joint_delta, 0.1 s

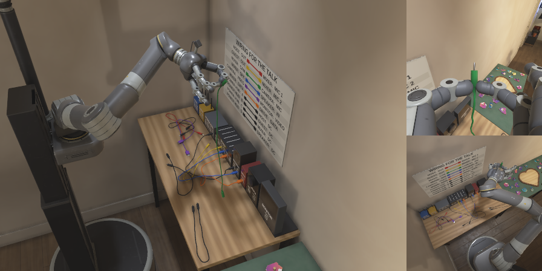R joints 77 68 116 116 93 -132 39, 610 -302 676, 55 -79 -26, -82 -57 2, 4, tips 0 -14 158, 30 94 176, 0 13 161, -30 94 176. Torso joints 924. Base. Camera 155 -1349 1382, 26 72 -64, 94 -35 -1

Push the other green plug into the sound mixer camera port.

R521567504498424549417496t500517489i500499500m500473481r500500500 B500500500
